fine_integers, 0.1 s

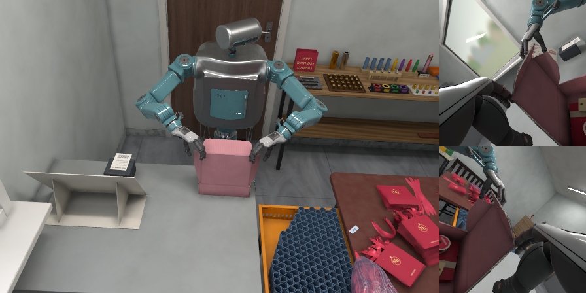R 644 -134 1012, 22 30 -93, 56 74 37, 65, tips 15 7 124, 21 87 126, 4 87 125. L 646 133 1013, 22 -30 -93, -55 75 -37, 65, tips 15 -7 124, 21 -87 125, 4 -87 125. Base. Camera 1804 -42 2041, -77 0 -64, -4 100 5
64412,-13388,101230,9397,28220,5420,6500,1496,686,12448,2134,8679,12558,388,8693,12528,64598,13327,101284,-9258,28243,-5459,6485,1518,-697,12426,2126,-8676,12532,419,-8687,12498,0,0,0

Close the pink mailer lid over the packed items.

63953,-10541,101231,9473,28175,5436,6530,1564,733,12445,2136,8699,12557,390,8711,12530,64069,10374,101284,-9245,28235,-5467,6511,1503,-678,12426,2122,-8698,12532,365,-8730,12487,2,-2,0
